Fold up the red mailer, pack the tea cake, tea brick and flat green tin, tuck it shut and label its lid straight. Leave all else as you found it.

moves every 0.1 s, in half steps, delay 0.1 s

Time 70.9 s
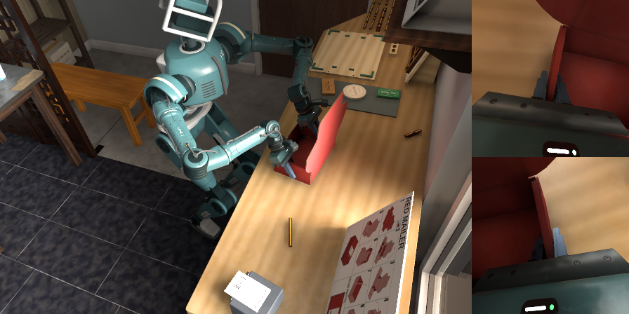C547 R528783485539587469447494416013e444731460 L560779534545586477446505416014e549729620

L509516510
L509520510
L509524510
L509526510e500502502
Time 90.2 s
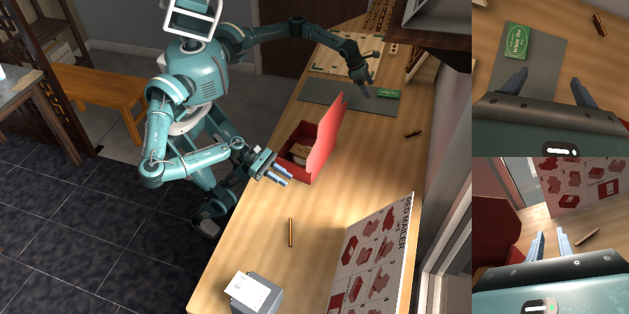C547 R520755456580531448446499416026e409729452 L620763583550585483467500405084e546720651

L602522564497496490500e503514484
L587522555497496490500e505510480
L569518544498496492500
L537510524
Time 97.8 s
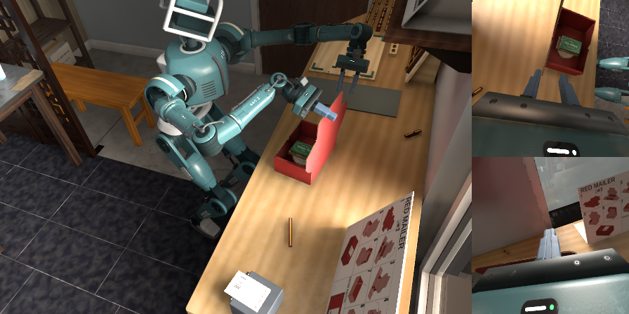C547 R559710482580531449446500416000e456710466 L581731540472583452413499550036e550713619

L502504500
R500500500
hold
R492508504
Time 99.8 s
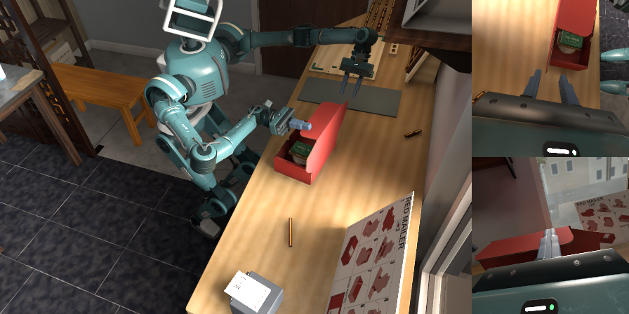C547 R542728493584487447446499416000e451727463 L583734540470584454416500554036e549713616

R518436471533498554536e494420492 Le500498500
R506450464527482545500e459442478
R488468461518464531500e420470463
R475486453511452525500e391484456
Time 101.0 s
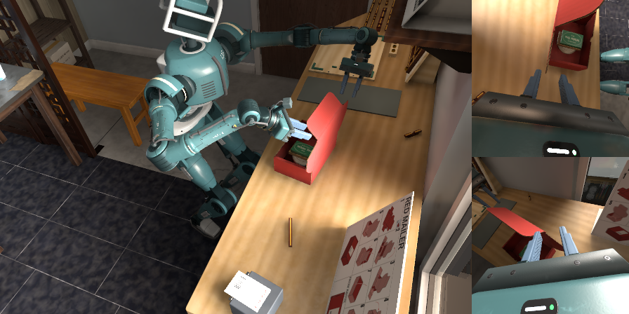C547 R535712468577560520525500403036e424709453 L583734540470584454416500554036e549713616

R487552479485440525500
R489564483483442523500
R491572484481442521500
R495570488481450519500
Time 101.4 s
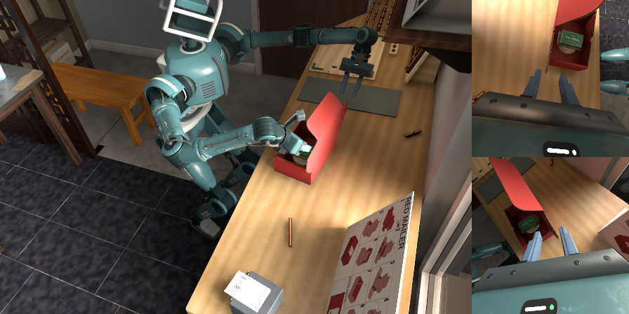C547 R532722464551575543564500423036e436710456 L583734540471584454416500554036e549713616

R500564492483458515500
R500542496488474509500
hold
hold
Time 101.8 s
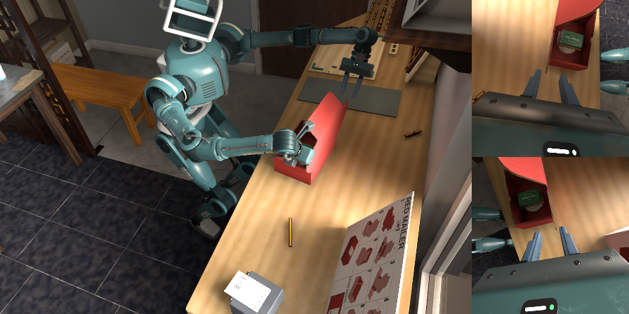C547 R532735462528584547584501446036e448710461 L583734540470584454416500554036e549713616

hold
R510520505 L497520488502500502500
R521540513502500502500e514512507 L493540478502500504500
R523552519e516514505 L488554473502500504500
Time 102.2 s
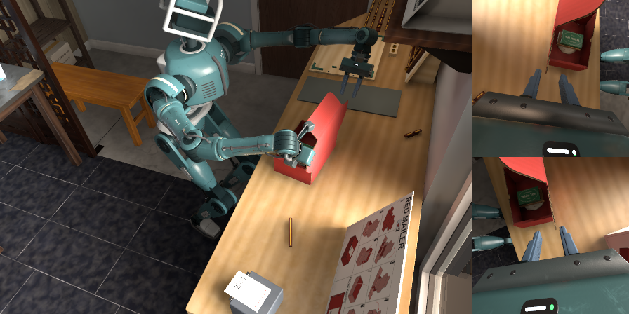C547 R532736462528584546584501446036e448711461 L583735540470584454416500554036e549714615

R519550523500500502500 L487552475
R515542523 L485542477
R511534517500500500464 L487534481500500500464
R507520512 L493520488
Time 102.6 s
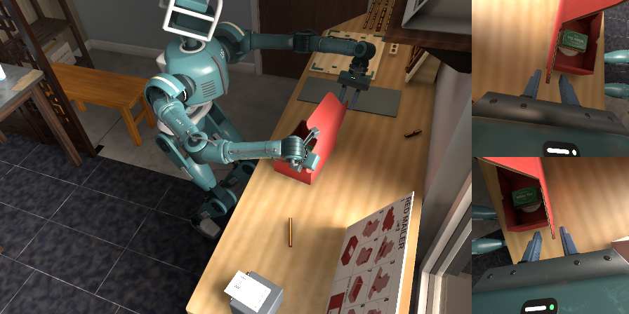C547 R536746467527584547584503447036e451715462 L580745534469584455416498554036e549719613

hold
hold
L500500502
hold
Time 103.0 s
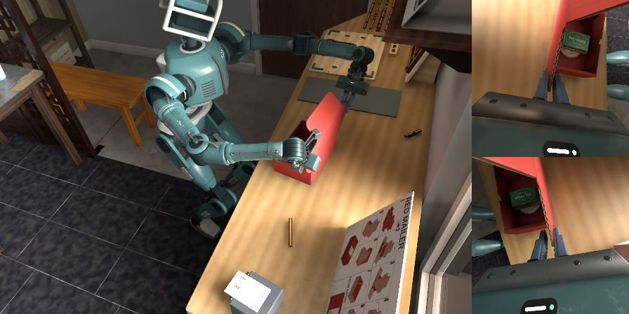C547 R537749468527584547585503447009e451716462 L579748533469584455416497554006e549720613

hold
hold
R500500500500502500500 L500500502502498500500
R496500502500514500500 L496500504502486500500
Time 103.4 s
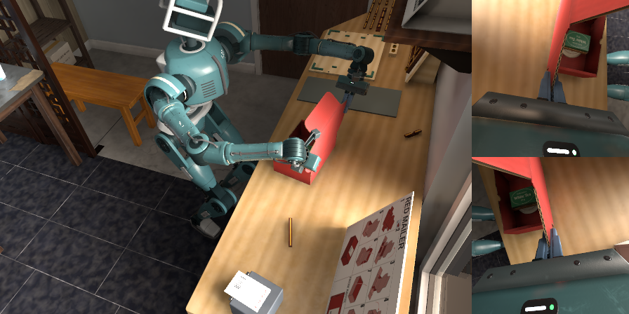C547 R537749468527584547584503447002e451716462 L579748533469584455416498554003e549720613

R490498507500530500500 L490500507502470500500
R485498511498544500500 L482500509502454500500
R483498515498556500500 L479500509504444500500e502506572
R483498519498566500500e434492474 L474500507504436500500
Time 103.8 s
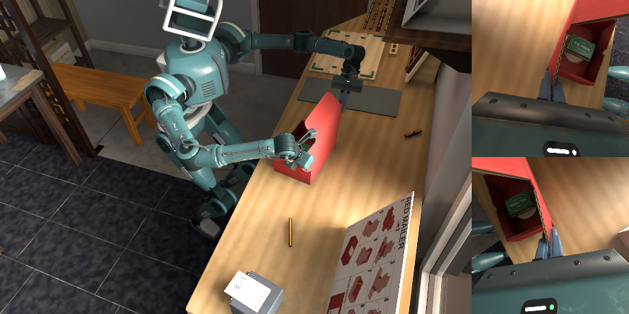C547 R535749470537584539569502428002e443717458 L577748534482584449405498532003e550723621

R485498523500568502500e447484481 L472500504504432500500
R489498525500570502500e465476490 L470500500504430502500
R492498527498572502500e486474497 L470502498504428502500
R496498528498572502500 L472502494504430502500
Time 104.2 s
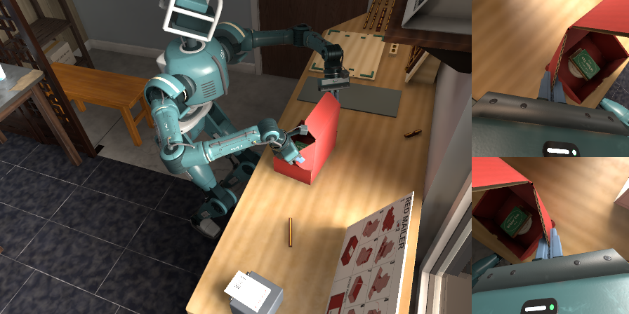C547 R532749475551585515526502403002e432715454 L571747534508584447402499483003e550722633

R500498528500570502500 L473502490504430502500
R504500528500570502500 L475502485504430502500
R506500528500570502500 L477502483504430502500
R509500525498568502500 L481502483504434502500
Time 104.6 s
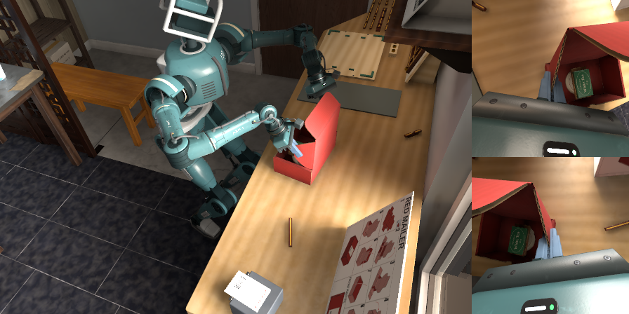C547 R532749481551585487475500403002e435711455 L566747532534584458423499436003e550719629

R509502521498560498500 L483504483502440498500
R497508518491536486500e531498514 L482510495493464488500e498494472
R485516515482514473500e492506494 L478518507485486475500
R477522515476502463500 L477526517478498465500
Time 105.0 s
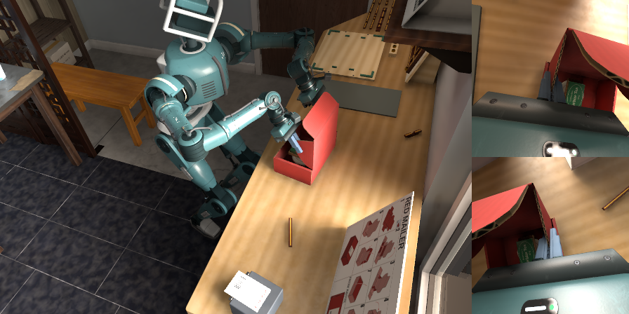C547 R533750485548581466443500418002e446708460 L562748530551580470449500414003e550717617

R475526513474500459500 L477530517476500459500
R477530513472500460500 L479534517474500459500
R479532511472500460500 L479536515474500459500
R482534509472502460500e504550502 L483538513474498459500e494548508
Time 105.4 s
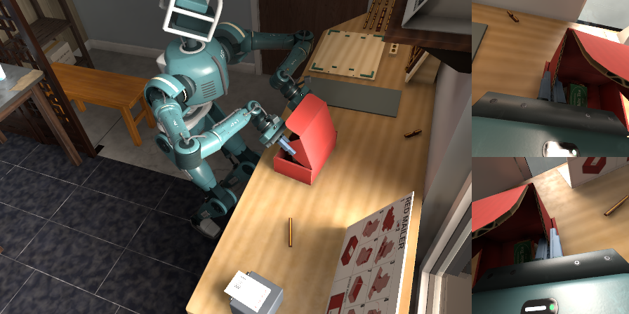C547 R528755488570555454444501417002e441714457 L557754533572554456448499414003e550724624

R486534507474502461500e510550507 L485538511476498461500e494546502
R488532507476502465500e515550511 L489538511478500465500e490546499
R490530505480502469500e515546511 L490534509480500469500e488546497
R496518502487502483500 L494522506487500483500e492528496
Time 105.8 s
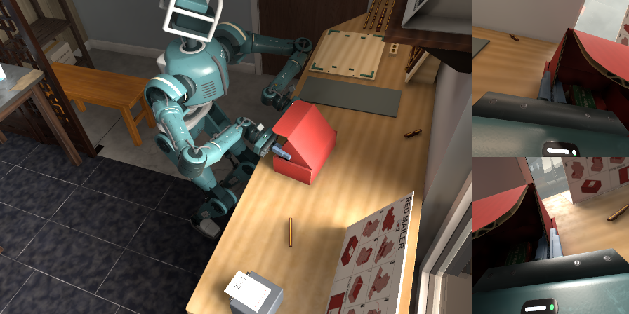C547 R524762490581523447445502417002e442725458 L554760534583523449448498415003e548734625

R500506500496502494500 L498512502
hold
hold
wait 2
L494504506502500502512
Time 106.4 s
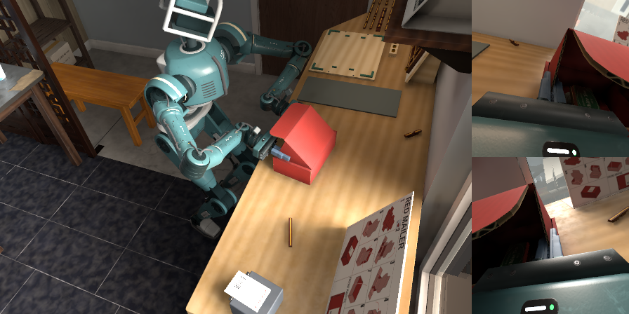C547 R524764491582516446445502417002e443729459 L553762535584516448448498415002e547737624

L485502511504500504500
L473496518511500515500
L465494522520502529500
L461492524524504535500e506470508
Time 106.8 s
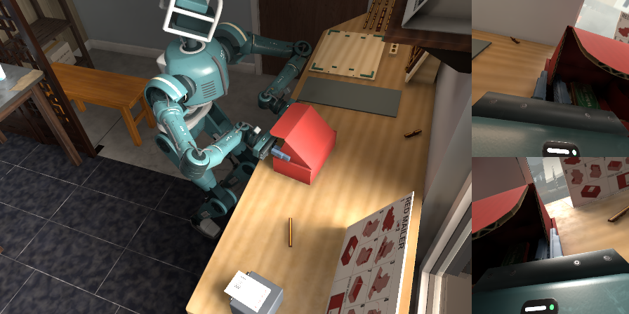C547 R524763491582517446445502417002e443729459 L550762537583521449448498415014e547737625

L466490528526502537540e506470508
L493484547528500538540e506460540
L522476563530504540540e503446582
L533454556532516540540
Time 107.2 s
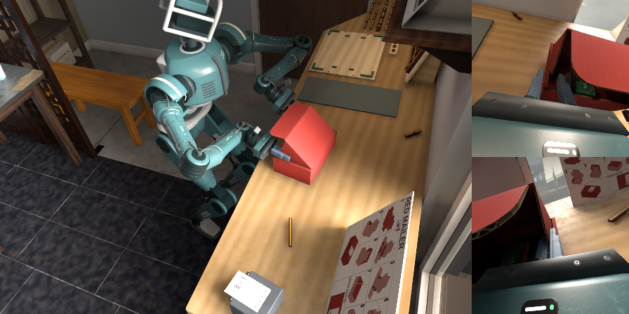C547 R524763490582517446445502417002e443729459 L544760544573551455447500415032e549731629

R500500500500500500500 L528434538532532538534
L513428515530546532500
L502432498525556525500
L495438484525562521500
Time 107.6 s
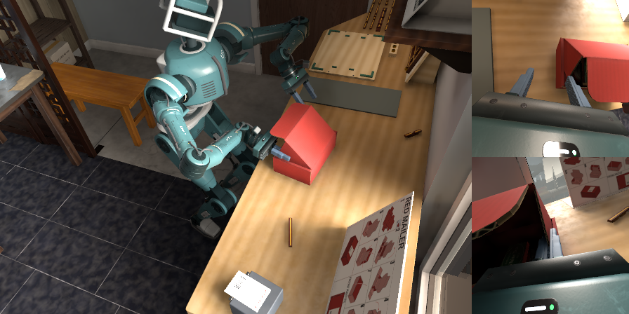C547 R524763490582517446445502417002e443729459 L550748552548577457431503428068e547717646

L491446475525562517500
L484458461525562511500
L479470449524564505500
L474482439526562500500
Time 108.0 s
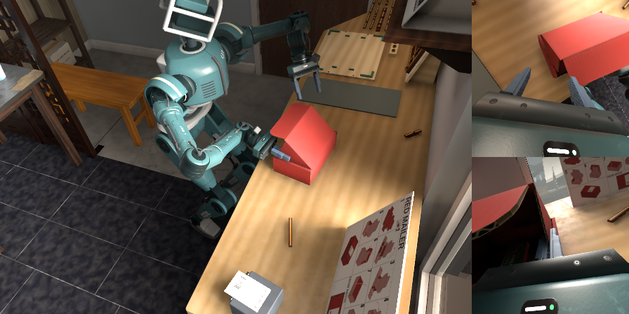C547 R524763490582517446444502417002e443729459 L548736547518589458406503466075e548711641

L470486432526564496500
L468490428526564494500e494468390
L468492428524562497500
L462506424524560497500
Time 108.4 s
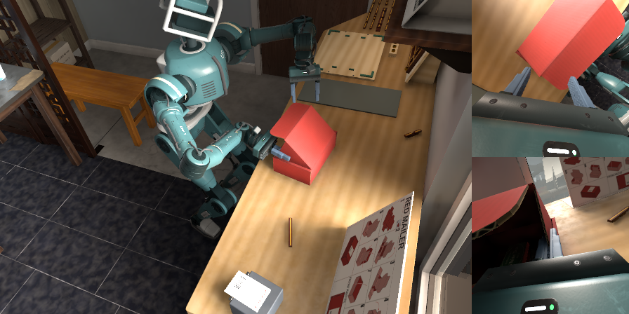C547 R524763490582517446444502417002e443729459 L542733534502596471401506512075e549706620

L457522422520556499500
L458540432514542501500
L465550448508526502500
L484548469
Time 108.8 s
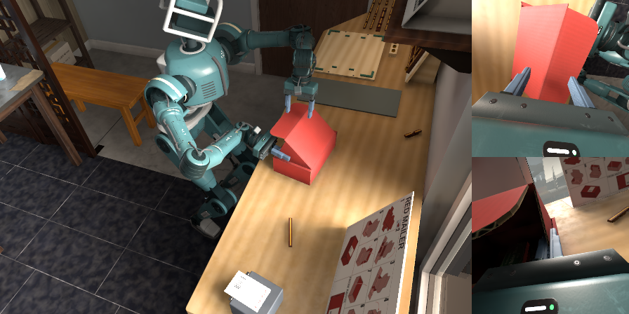C547 R524763490582517446445502417002e443729459 L534736518494599486413502549075e544704597

R500502500500500500512 L501538484500502500500
R494500504 L508522494500500500500
R486498509502500502500 L504508498
R475494517509500516500
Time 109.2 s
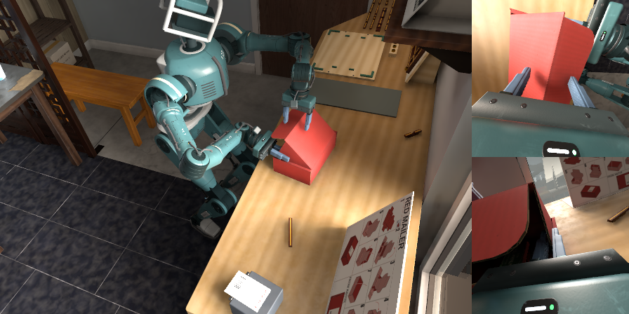C547 R524764491582517446445502417014e443729459 L532744514493599488415500553076e542708592

R465490524516498529500
R459490526520496537500e485466491
R459492520520494539540e479458487
R457492488520492539540e440452475
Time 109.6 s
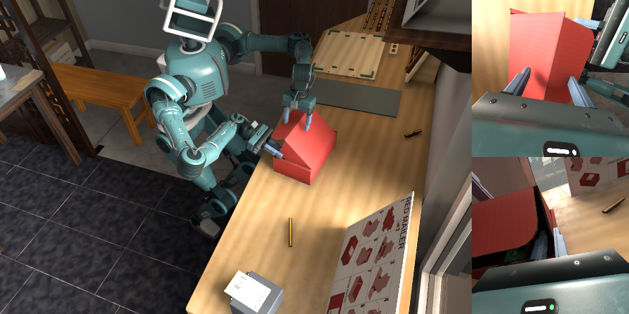C547 R517762495578536449446501416014e441725457 L532744514493599489416500553075e542708592

R455490453520488537540
R472492432516472531540
R498498428511454525539
R529504440507452518500
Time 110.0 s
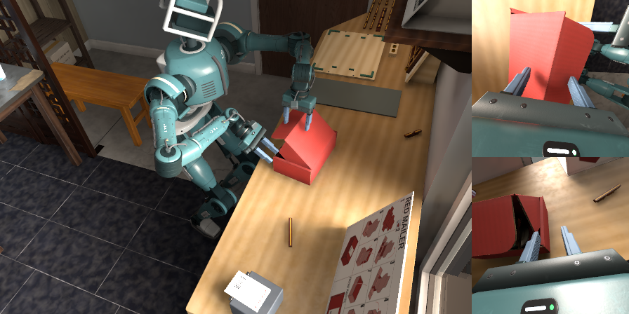C547 R509760488570562464456498410046e421716452 L532744514493599488415500553075e542708593

R544508457505460512500
R535506480502478506500
R514502493
R502500500500498500500
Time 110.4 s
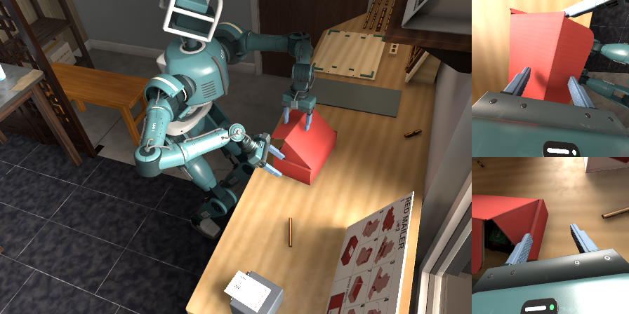C547 R516761479571569486482499402076e411713451 L532744514493599488415500553075e542708593

hold
hold
R504512504
R507522510500502500500
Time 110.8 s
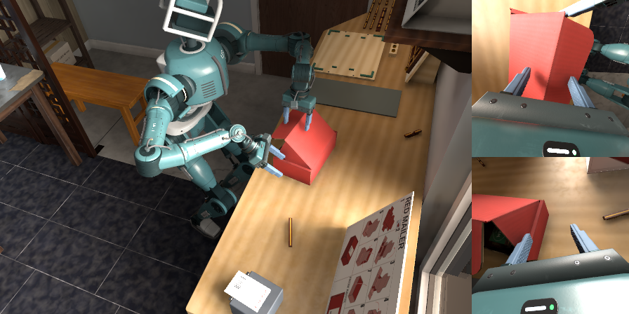C547 R516761479571569487483499402076e411713451 L532744514493599488415500553075e542708593

R506526508
R502522504e506504500
R500520500e504498500
R500520500e504504500 L502502500
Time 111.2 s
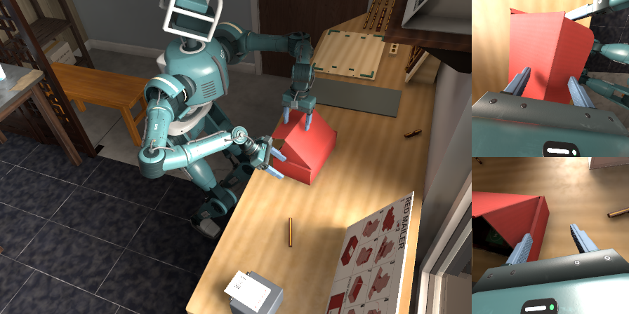C547 R517765480571569487482500402076e413715451 L532744514493599488415500553075e542708593

R500520500 L510514495
L518528493500502500500
L520530491
L520528491
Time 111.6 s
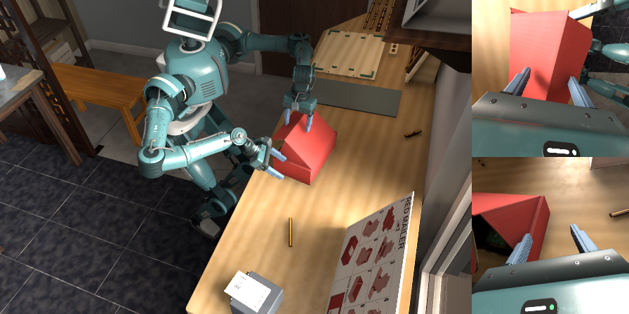C547 R517766480572568487482501402076e413715451 L533746513493599488416500554076e542709592

L519528489
L520530491
L514528493
L508528496
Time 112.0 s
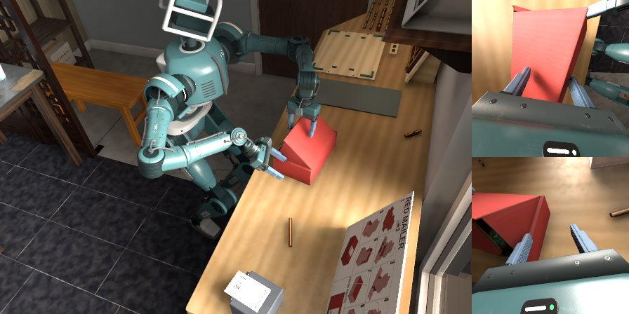C547 R517766480572568488482501402076e412715451 L536751511492599489416500554076e542712591

L500530500
L496536502
L490540507
L487540511e505514514
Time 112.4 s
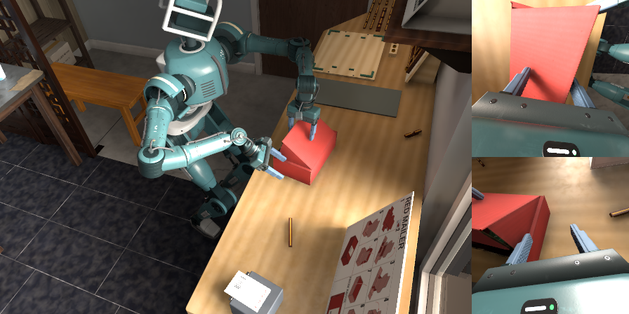C547 R517766480572568487482501402076e413715451 L536756512494599488416502554076e543714592

L483540513
L479540513
L479540513
L479540515504500506507
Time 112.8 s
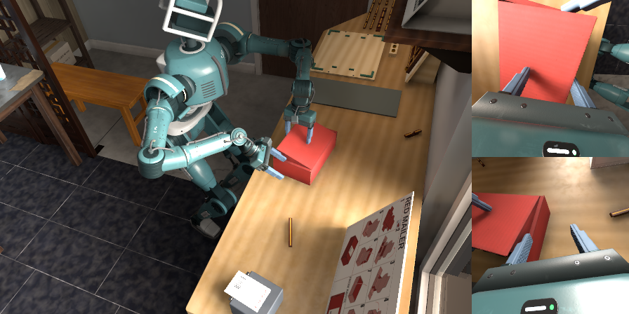C547 R517766480572568488482501402076e412716451 L534762513496599487416504554078e544716595

L486532509
L492524504
L496518502
L496518502
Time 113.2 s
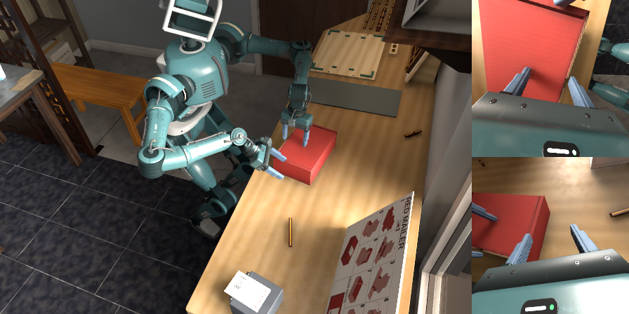C547 R517766480572568488482501402076e412715451 L531766515495599487416503554076e544719596

hold
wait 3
R496500498 L496500502
R492482492494498506500 L498480504
R480464469480492503500 L511450511504500502500
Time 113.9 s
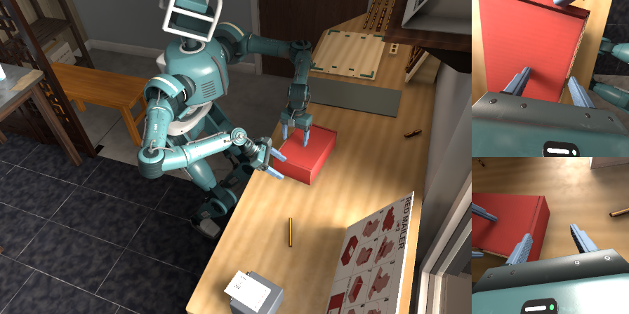C547 R517766480572568487482501402077e412715451 L531766515495599487416503554075e544719596

R469452444464482500460 L531426522502500494495
R455458416450474503460 L561434545503500490500e512454533
R446472401444472503460 L584456561507500488500
R440484391444476505500 L600468572511498489500
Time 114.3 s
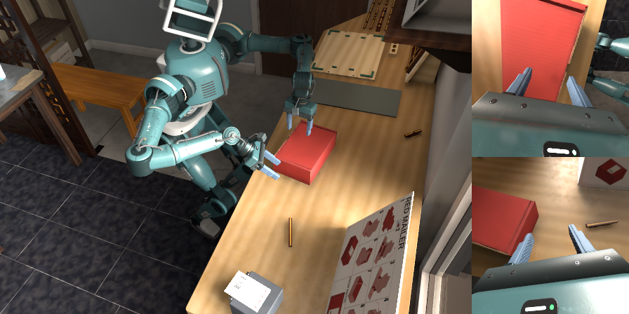C547 R511758469573566481493479402065e402712452 L537754520497599490416504554070e545712599

R437494389450478505500 L596472571514500495500
R437502385456482507500 L588474561512500499500
R435506386458484508500 L569478548508500504500
R435508390458484508500 L540488528
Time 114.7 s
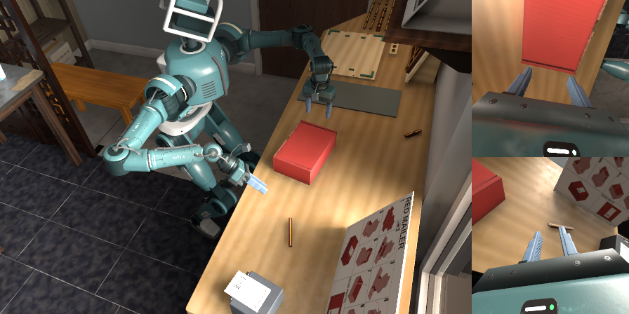C547 R498756446575559470510446417034e382715457 L557748535502600498416503554070e548709609

R433508388459486510500
R433508388459486510500
R433510386459486512500
R433510386457488515500
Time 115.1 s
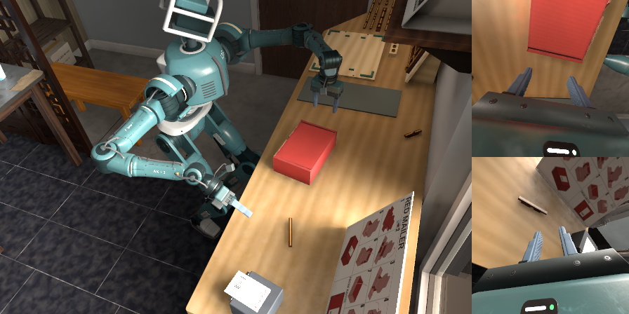C547 R485757423575554462522425437034e371718462 L562746538500600499416500554070e548708610

R435510390459488514500
R436510394463490514500
R440506397469492512500
R447504407479496509500
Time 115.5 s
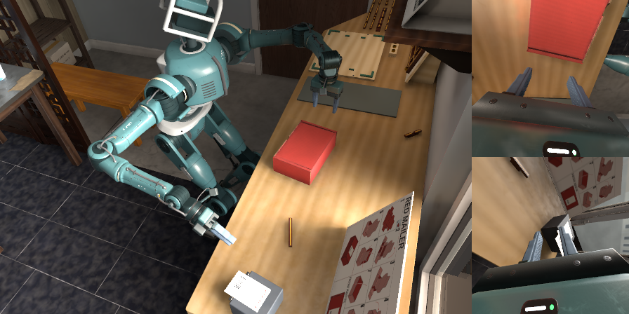C547 R471760399574549453534414463034e368718464 L562746538500600499416501554070e548708610

R453502419486498505500
R471500450
hold
R500500498
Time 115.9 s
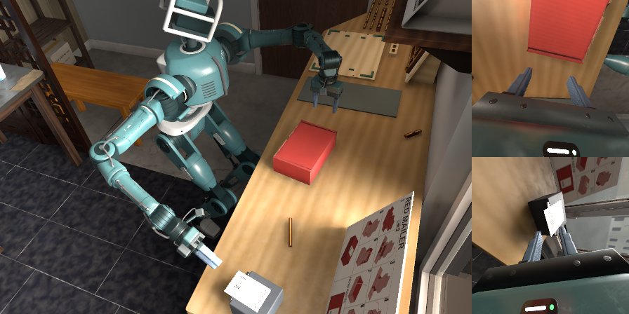C547 R462760383573547450538412473034e370718463 L562746538500600499416501554070e548708610

R500500500
hold
hold
R504504500498498498500
R508508496496498494500
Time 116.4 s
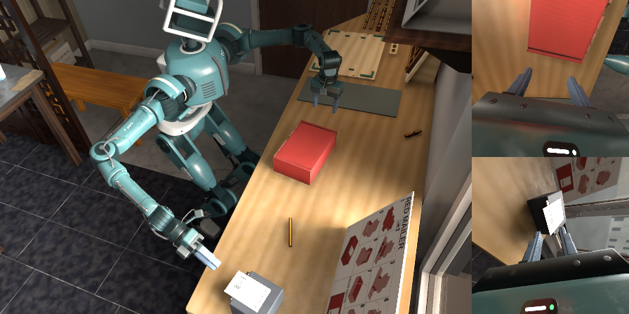C547 R462760383573547450538412474034e370718463 L562747538500600499416501554070e548708610

R510512493493500490500
R510512493493498488500
R508512492493500490500
R503510490494502494500
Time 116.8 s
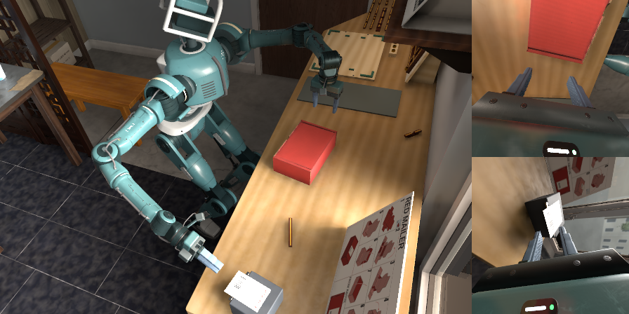C547 R463762381576539449532408478034e372718462 L562747538500600499416501554070e548708610

hold
hold
hold
R508506496504502504500
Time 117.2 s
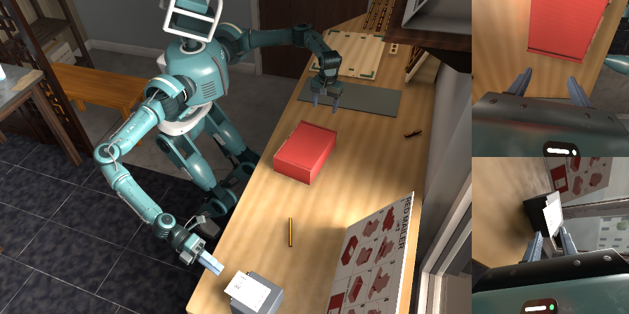C547 R464763380576537447531407479034e373718461 L562747538500600499416501554070e548708610

R518512491506504508500
R521514489509506510500
R519514487509506510500
R519512485506506508500
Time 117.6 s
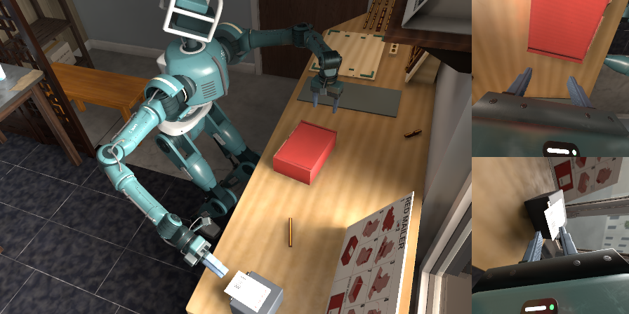C547 R467765379573543447535410474034e376718459 L562747538500600499416501554070e548708610

R525508481
R529504478502502502500
R529504480
R523504485
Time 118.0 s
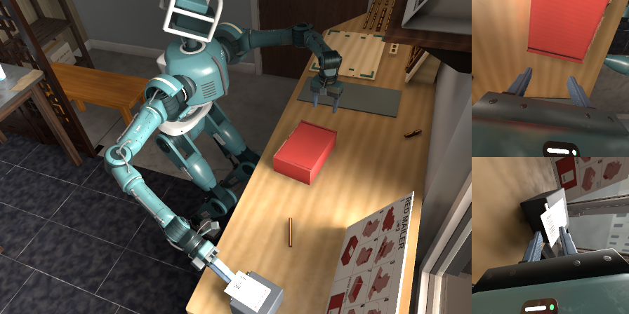C547 R472767375570547447537412471034e383717456 L562747538500600499416501554070e548708610

R512504491
hold
hold
hold
R500500500500500500466
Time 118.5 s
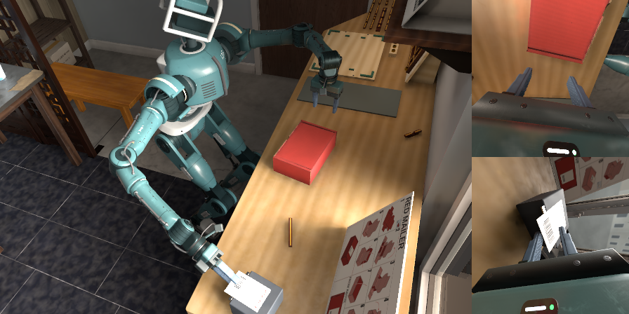C547 R475767373570547447537412471034e387717455 L562747538500600499416501554070e548708610

hold
hold
hold
hold
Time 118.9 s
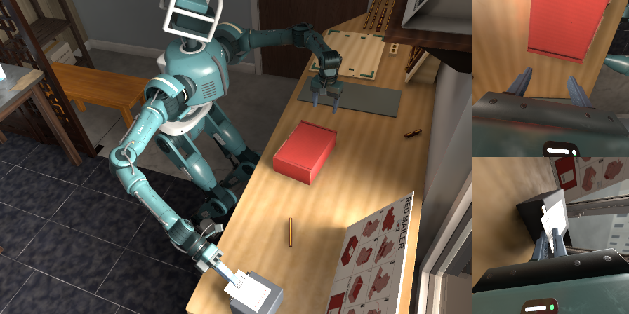C547 R475767373570547447537412471007e387717455 L562747538500600499416501554070e548708610

hold
hold
hold
R498504502
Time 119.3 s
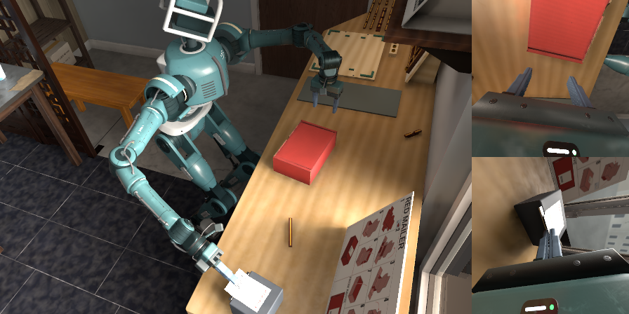C547 R475766373571546446537411473000e387717455 L562747538500600499416501554070e548708610

R496494502
R496478502
R496456502
R498440502
